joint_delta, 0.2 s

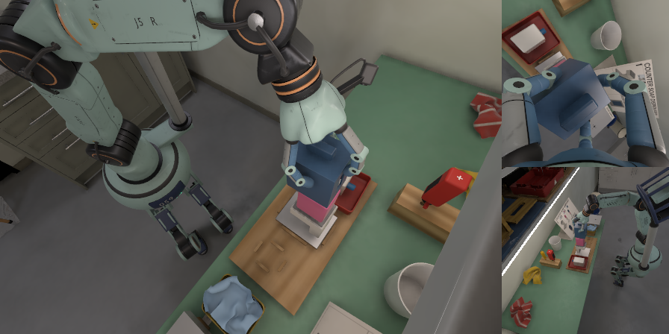R joints -40 7 71 -20 68 89, 483 295 360, 46 11 -88, 62 -75 23, 64, tips 0 -47 146, 22 13 145, -40 23 146. Torso joints 156. Base. Camera 576 101 722, -44 22 -87, 63 77 -12

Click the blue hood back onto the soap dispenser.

R524492511506493481486t500533490i470482481m539473481
